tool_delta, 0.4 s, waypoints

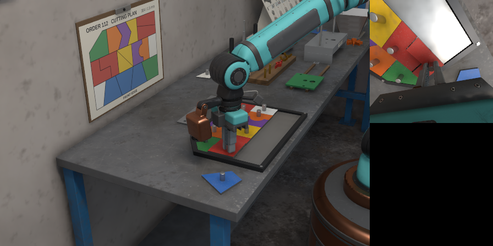R 100 652 1176, 0 100 1, 51 0 -86, 13. Base. Camera 1465, -2 44 90, 100 4 0

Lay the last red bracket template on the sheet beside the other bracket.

R499498505500500500487 B500500500
